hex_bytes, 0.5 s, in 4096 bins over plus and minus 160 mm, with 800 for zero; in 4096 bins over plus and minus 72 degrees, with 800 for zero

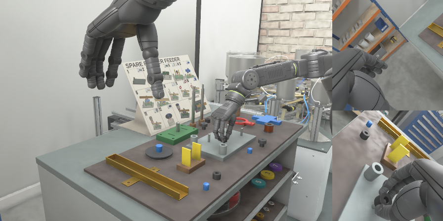R 187 340 833, -3 100 -4, -78 -5 -62, 13, tips 12 27 104, 19 52 105, 5 53 105, -8 35 47, -19 35 42. L -47 73 355, 0 100 0, 75 0 -66, 81, tips 13 10 103, 18 -89 104, 3 -90 105, -11 -90 102, -24 -88 86. Base. Camera 397, 0 29 96, 100 0 0

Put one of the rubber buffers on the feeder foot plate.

7FC7F88B4800800800FFF800800800800800800800800800800800800800800800800800800800800800000800800800800800800800800800800800800800800800800800800
